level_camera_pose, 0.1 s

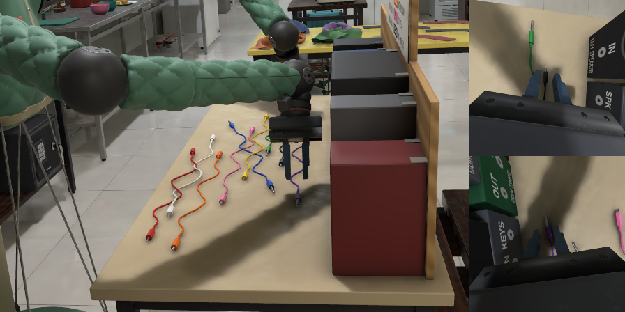R 99 506 1345, -5 86 -50, -100 0 10, 25. L 154 494 2078, 14 87 48, 96 0 -29, 25. Base. Camera 567, -2 32 95, 100 7 0
R525627586495586450400500510025 L538624769514587548596500471025 B500500500

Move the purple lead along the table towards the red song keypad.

R525634586495586450400500510025 L539624769
